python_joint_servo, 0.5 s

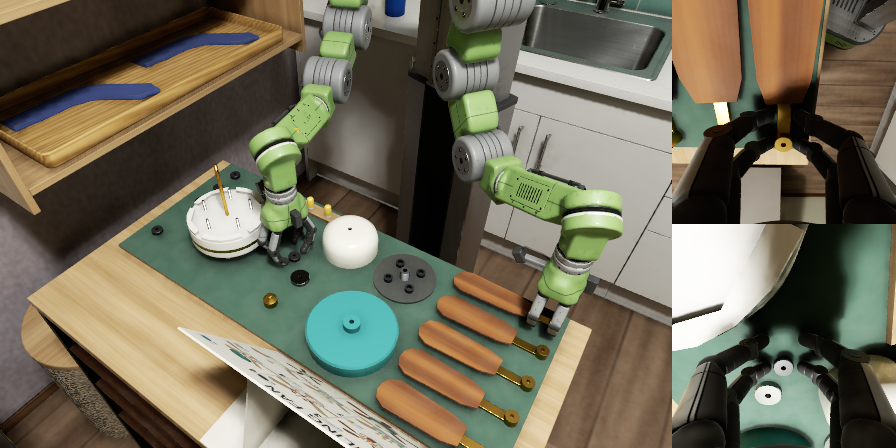R joints -37 12 48 41 137 124 -10, 484 108 25, 0 1 -100, -100 -6 0, 31, tips 18 -23 147, 18 24 147, -18 23 146, -18 -24 147. L joints 71 -15 44 85 116 152 64, 199 544 27, -1 0 -100, -95 -31 1, 20, tips 18 17 146, 18 -19 146, -18 -18 147, -18 18 146. Torso joints 732. Base. Camera 812 760 786, -41 -59 -69, -81 59 -3
right.servo_j([-0.642, 0.206, 0.831, 0.710, 2.392, 2.169, -0.173])
right.gripper.move(0.031)
right.move_thumb(0.018, -0.023, 0.147)
right.move_index(0.018, 0.024, 0.147)
right.move_middle(-0.018, 0.023, 0.146)
right.move_ring(-0.018, -0.024, 0.147)
left.servo_j([1.236, -0.257, 0.769, 1.481, 2.032, 2.646, 1.117])
left.gripper.move(0.020)
left.move_thumb(0.018, 0.017, 0.146)
left.move_index(0.018, -0.019, 0.146)
left.move_middle(-0.018, -0.018, 0.147)
left.move_ring(-0.018, 0.018, 0.146)
torso.move(0.732)
base.move(0.000, 0.000, 0.000)

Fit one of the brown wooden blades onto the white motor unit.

right.move_thumb(0.018, -0.024, 0.146)
right.move_index(0.018, 0.024, 0.146)
right.move_middle(-0.018, 0.023, 0.147)
right.move_ring(-0.018, -0.023, 0.147)
left.gripper.move(0.006)
left.move_thumb(0.018, 0.010, 0.146)
left.move_index(0.018, -0.011, 0.146)
left.move_middle(-0.018, -0.018, 0.148)
left.move_ring(-0.018, 0.019, 0.146)
